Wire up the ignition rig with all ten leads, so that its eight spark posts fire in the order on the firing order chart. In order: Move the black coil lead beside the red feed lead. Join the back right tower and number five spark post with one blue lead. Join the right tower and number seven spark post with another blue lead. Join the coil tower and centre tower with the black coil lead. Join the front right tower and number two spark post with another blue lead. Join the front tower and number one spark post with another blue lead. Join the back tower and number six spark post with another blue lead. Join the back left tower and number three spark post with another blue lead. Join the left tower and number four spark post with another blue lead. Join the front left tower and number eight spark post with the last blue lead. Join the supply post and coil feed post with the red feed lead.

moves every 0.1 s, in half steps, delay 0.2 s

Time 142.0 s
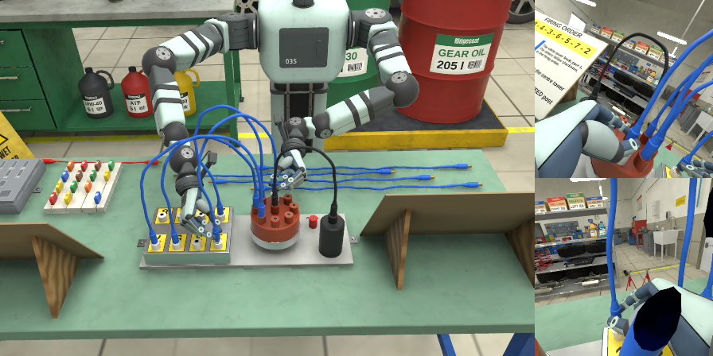C539 R463691438570557456450495413003t515529604i513550605m506538553r491537547e423637543 L500681465433524430428502570003t514472604i513451605m506462553r492464547e582652528

R501530509504500502500 L500526507503500498500
R502536511 L500532507
R504536509507498503500 L499532506504502495500
R503534508 L498530504
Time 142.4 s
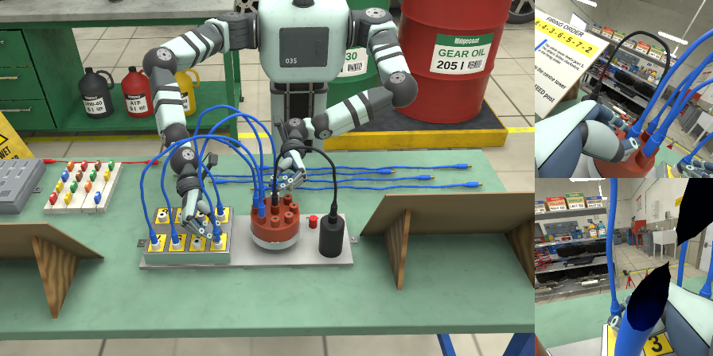C539 R463693439570557456450494414002t515530603i513551605m506538553r491537547e424638542 L500683466433524430428501569002t517471604i515450606m506462553r492464547e581652528

Rt499516494i504478491
Rt499517493 L499520506
hold
hold
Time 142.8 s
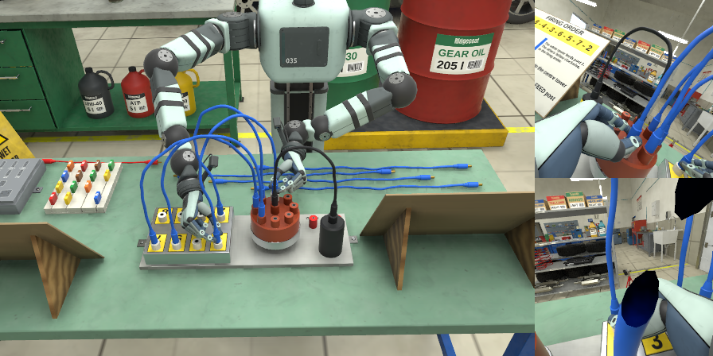C539 R463694439570557456450495413002t516530603i514551605m506538553r491537547e424638542 L500684466433525430428502569002t518471604i515450606m506462553r492464547e581653528

hold
hold
hold
hold
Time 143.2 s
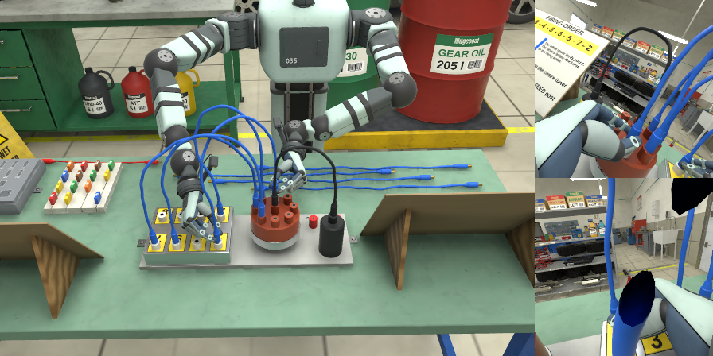C539 R463694439570557456450495413002t516530603i514551605m506538553r491537547e424638542 L500684466433525430428502569002t518471604i515450606m506462553r492464547e581653528

R503524508t499512496i501485495 L499516506t498486495i501516494
R502518506t500503499i500496499 L501512504t499497499i500504499
R502510506t500499500i500501500 L499506503t500501500i500499500
R502502503 L501498502
R501492502t498499500 L501492502t499501500
R502486503t499499500i500500499 L502490503t499501500i500500499
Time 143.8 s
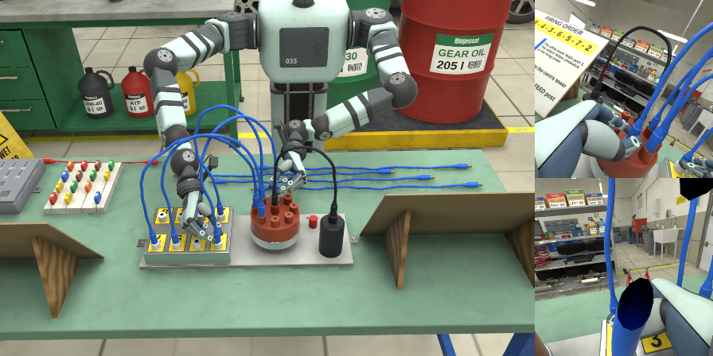C539 R463695439569558458451496413004t518529603i514554606m506538553r491537547e424638542 L500684466433527431428502570004t519472604i515448606m506462553r492464547e582653529

R502488503t499496500i500503500 L503492505t500504500i500497500
Rt499493501i500505500m500499504r500499503 L507492507t498508500i500493499m500501504r500501503
Rt498494501i499504500m500498506r500498505 L515490512t496506500i498493499m500501506r500501504
R499496503t498496501i499502500m500499507r500498506e500508500 L526486514499500496500t496503500i498496499m499501507r500501504
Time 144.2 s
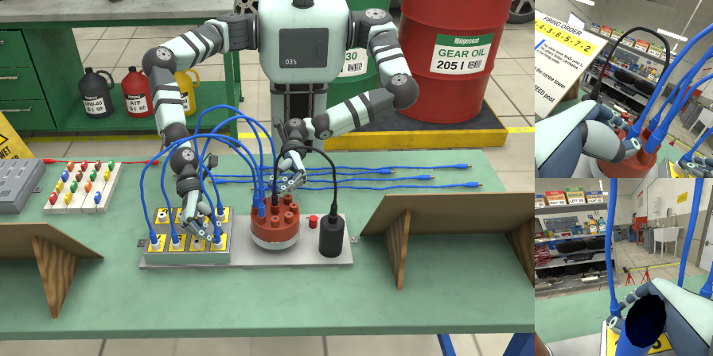C539 R463693439569559458451497413008t516526603i514555605m506538553r491537547e423636542 L500683466433527431429502570008t518475604i515446606m506462553r492464547e583653529

R494494506t498498501m500500505r500499505 L544484512499504488500t496500500i498500500m499500505r500501505
R489490512t498499500m500500504 L559486506501506480500m500500504r500501504
R480484520499500503500m500500502r500500502 L573488497500508471500m500500502r500501504
R473480532502498506500m500500502 L579490493501510466500m500500502
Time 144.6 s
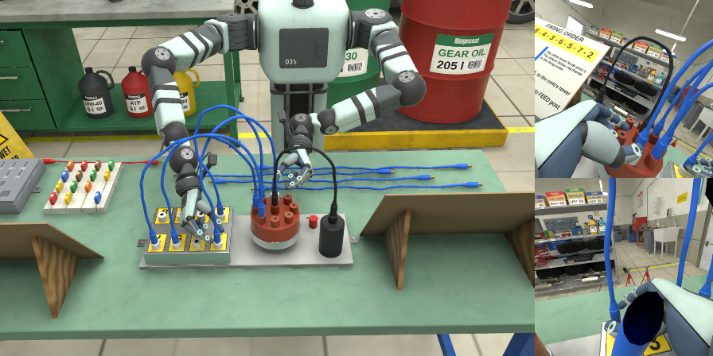C539 R462692440570559458451497413014t514521605i513558605m506537560r491534554e422636544 L507680468434531432430506571014t514479604i513441605m505464560r492465553e592650530

R466482547503496512500 L583492491502510463500
R464482558502494518500 L583496491502510463500
R465484566504492521500 L585500494505510463500
R469484569506490523500 L588506499509508463500e562498536
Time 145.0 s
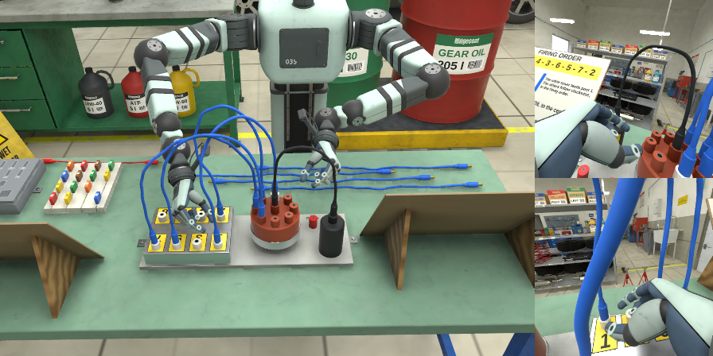C539 R455689447566564460453495412014t513521604i513558605m506536562r491534555e414631552 L525679466440549437439522576014t513479604i513442605m505464562r492466556e608647535

R484488563505490526500 L593510506512506463500
R503496555507490524500 L593516510513506465500
R520502549508490526500 L595516509514506464500
R533506546508490526500e504482499 L593518510514504464500
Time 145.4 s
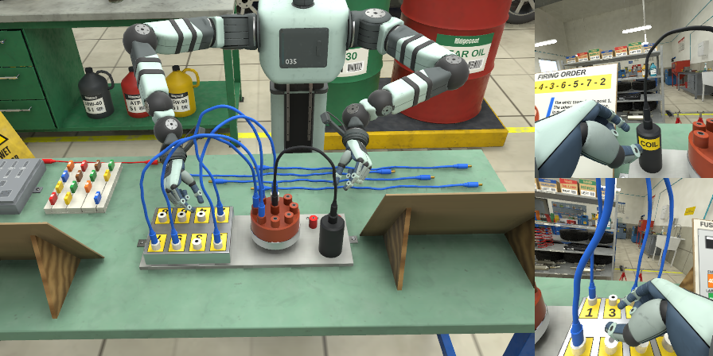C539 R450687461557576467460490409014t513521604i513558605m506536562r491534555e408625561 L544682466452568444451532581014t513479604i513442605m505464562r492466556e621644543

R540506543508490526500e511482491 L593516510514504464500
R540506543508490526500 L593518513516504466500
R540508543509490528500 L593518520516506466500e532488534
R540510543509490528500 L591518528517506465500e529492536
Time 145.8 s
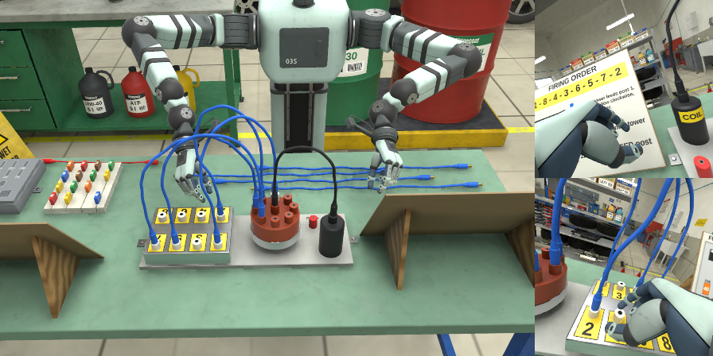C539 R457689471543587476469489406014t513521604i513558605m506536562r491534555e409621560 L565686468470584454464535587014t513479604i513442605m505464562r492466556e629639551

R542508544508490526500 L590516538518506466500
R542508544508490526500 L589514547519506468500
R540512546509490525500 L589516551521506467500
R540508543508490526500 L588514550520506465500
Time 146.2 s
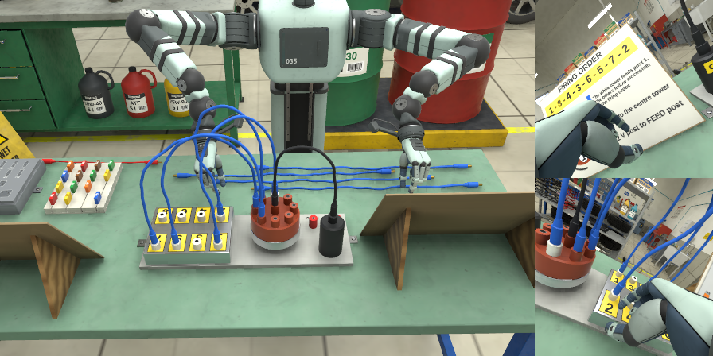C539 R465691480526595484478490403014t513521604i513558605m506536562r491534555e416614555 L585690475491594466477531592014t513479604i513442605m505464562r492466556e637637560

R539508541508490526500 L588516550520506465500
R540510543508490526500 L588516550519506468500
R540510543508492526500 L589516551519506468500
R540510543509490528500 L589518551521506467500
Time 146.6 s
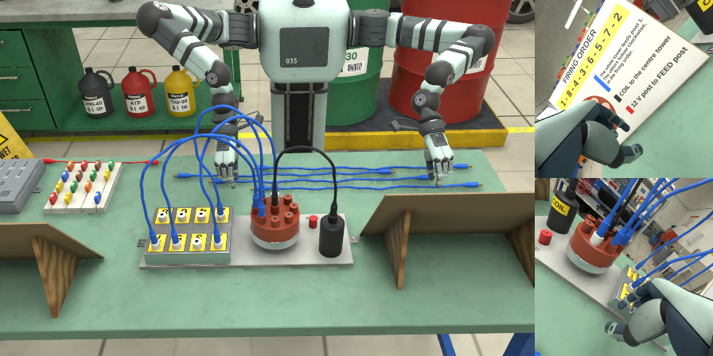C539 R473693488510599490486492401014t513521604i513558605m506536562r491534555e424609549 L603693484511597479487523597014t513479604i513442605m505464562r492466556e641635567

R540512543509490525500 L586518551521506467500
R538514542509490525500 L586518551519506468500
R530520535507492522500 L574522542517504472500
R523526528504494517500 L558530533513504477500
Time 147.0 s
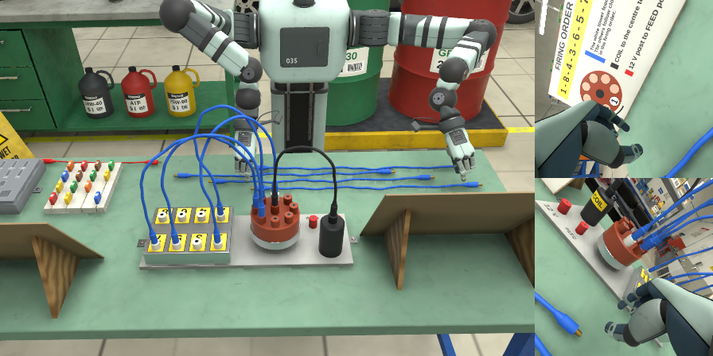C539 R481696497491600497494497400014t513521604i513558605m506536562r491534555e442603542 L624697495534594492496510599014t513479604i513442605m505464562r492466556e645636576

R511526517 L534530523509502484500
R502522506501500502500 L515524512
R497512502e500516493 L502510503501500497500
R498504501500500500500 L498502504
